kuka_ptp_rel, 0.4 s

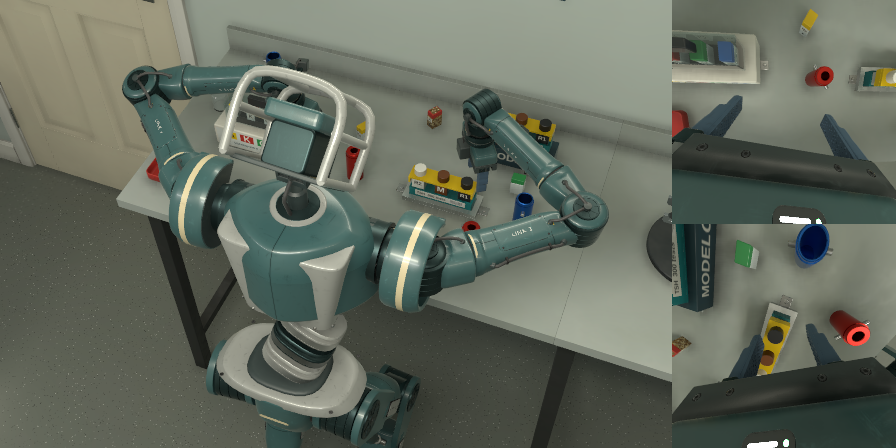R joints 90 54 -78 113 -89 99 117, 430 -226 979, 7 -1 -100, -85 -52 -6, 60. L joints 98 51 -76 130 -90 95 67, 383 158 1030, 30 -6 -95, -21 -98 0, 110. Torso joints 352. Base. Camera -885 -514 2424, 57 28 -77, 38 -92 -5

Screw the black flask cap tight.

R: PTP_REL {A1 3.05, A2 17.63, A3 5.25, A4 12.26, A5 -1.91, A6 0.86, A7 -40.17}
R: GRIP(109.8)
L: PTP_REL {A1 -0.06, A2 0.06, A3 -0.02, A4 -0.07, A5 -0.03, A6 -0.05, A7 -0.12}
